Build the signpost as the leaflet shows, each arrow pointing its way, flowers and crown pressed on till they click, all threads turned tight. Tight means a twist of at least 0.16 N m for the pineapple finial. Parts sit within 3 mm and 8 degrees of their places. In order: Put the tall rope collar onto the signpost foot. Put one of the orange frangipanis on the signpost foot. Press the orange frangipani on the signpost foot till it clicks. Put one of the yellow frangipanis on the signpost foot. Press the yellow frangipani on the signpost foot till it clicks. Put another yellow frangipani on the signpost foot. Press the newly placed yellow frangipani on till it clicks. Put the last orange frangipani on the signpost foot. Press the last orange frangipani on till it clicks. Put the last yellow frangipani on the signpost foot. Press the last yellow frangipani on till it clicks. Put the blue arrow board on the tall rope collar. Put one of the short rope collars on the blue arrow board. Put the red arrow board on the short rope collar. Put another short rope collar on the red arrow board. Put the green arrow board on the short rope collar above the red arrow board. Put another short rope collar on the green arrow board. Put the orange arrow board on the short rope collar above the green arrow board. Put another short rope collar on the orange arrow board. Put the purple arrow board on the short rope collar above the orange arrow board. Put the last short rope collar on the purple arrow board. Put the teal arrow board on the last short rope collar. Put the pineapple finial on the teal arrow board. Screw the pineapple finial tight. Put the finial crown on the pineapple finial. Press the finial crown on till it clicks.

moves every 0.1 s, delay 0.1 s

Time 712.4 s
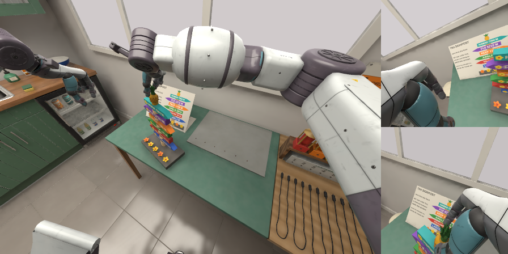C546 R454574384464592515534498594026t521526653i522590655m509554590e577536326 L385579373500600499496499400026t522474653i522410655m509445593e326541248 E512546

R500498500
R500497500
R500493500
R500489500
R500486500
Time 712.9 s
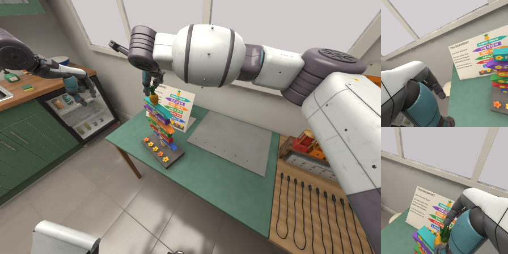C546 R454572384464592515534498594028t521525653i522591655m509555593e577535326 L385579373500600499496499400026t522474653i522410655m509445593e326541248 E512546

R500484500e498488500
R500484500
R500484500
R499486499
R498488496
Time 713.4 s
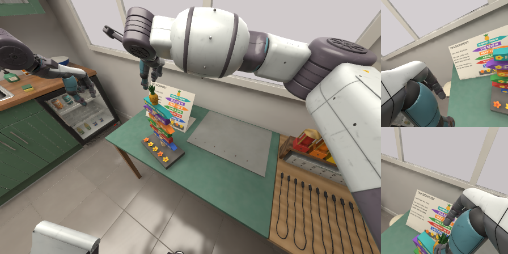C546 R454563384464592515534498594028t521525653i522591655m509555593e576529326 L385578372500600499496499400026t522474653i522410655m509445593e326541248 E512546

R496494490
R495500484
R495505483e497499500
R495508486e498499500
R497510492
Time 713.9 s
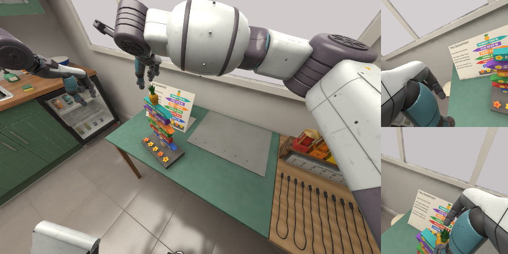C546 R452562377464592515534497594028t521525653i522591655m509555593e575528326 L385578373500600500496500400026t522474653i522410655m509445593e326541248 E512546

R499512498
R500512500
R500515500i499500500
R500515500
hold
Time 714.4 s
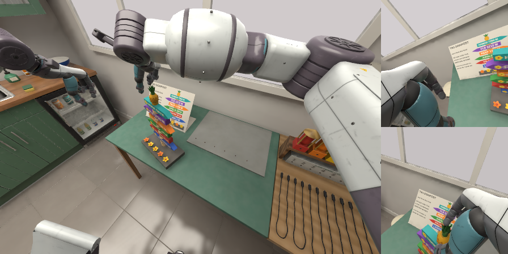C546 R451564377464592518534495594028t521525653i523591654m509555593e575530327 L385579373500600500496500400026t522474653i522410655m509445593e326541249 E512546

hold
Ri497499501
R499513502t500497500i496502501
R499507502t500493500i496507501
R500501502t500492500i496511500
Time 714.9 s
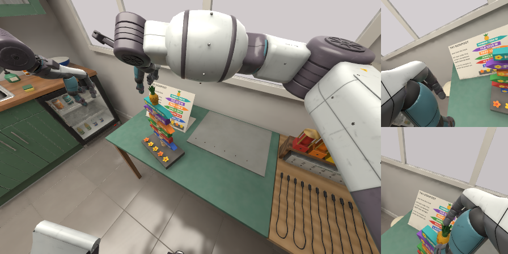C546 R451564377465592519534494594028t521525653i523591655m509555593e575530327 L385579373500600499496499400026t522474653i522410655m509445593e326541249 E512546

R502494501t500494500i496512500
R505487500i497512499
R509479495498498500500i499502499e509487496
R513477488499495500500i501497500e517486493
R518482478500491500500i501496500e527494491
